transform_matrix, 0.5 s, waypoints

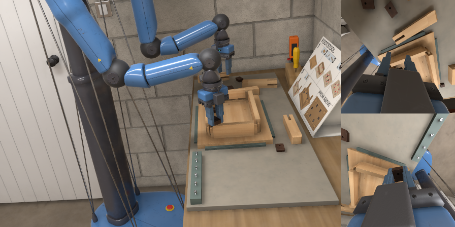R 494 -6 157, 1 0 -100, -48 -88 0, 27. L 318 415 167, 0 0 -100, 99 -11 0, 40. Base. Camera 1050 -967 753, -55 71 -44, 82 56 -13
right matrix: 0.877 -0.480 0.008 0.494 -0.480 -0.877 0.000 -0.006 0.007 -0.003 -1.000 0.157; gripper: 0.027
left matrix: 0.113 0.994 0.000 0.318 0.994 -0.113 -0.003 0.415 -0.003 0.001 -1.000 0.167; gripper: 0.040
base: 0.000 0.000 0.000

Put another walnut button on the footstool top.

right matrix: 0.983 0.181 -0.002 0.453 0.181 -0.983 -0.003 0.078 -0.002 0.003 -1.000 0.170; gripper: 0.000
left matrix: 0.113 0.994 0.000 0.318 0.994 -0.113 -0.003 0.416 -0.003 0.001 -1.000 0.167
